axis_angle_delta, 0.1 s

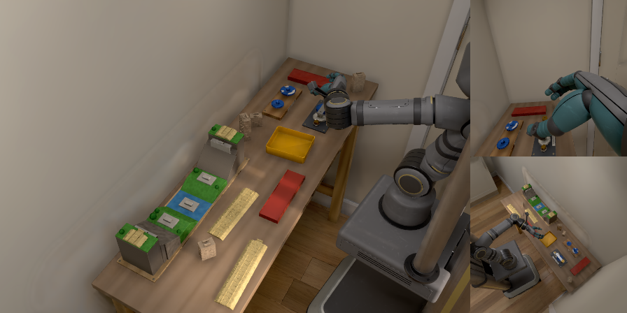R 383 -11 268, 78 -30 -55, -20 -95 23, 55, tips 13 7 105, 18 74 106, 3 76 105. Base. Camera -119 992 1095, 45 -54 -71, -78 -62 -2

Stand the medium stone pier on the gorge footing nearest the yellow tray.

position: 1.8 -7.1 -2.2; rotation: 0.44 0.42 -0.79 8.2; gripper: 6.3; thumb: 0.0 -0.6 0.0; index: 0.0 0.3 0.0; middle: 0.0 0.1 0.0
base: 0.0 0.0 0.0
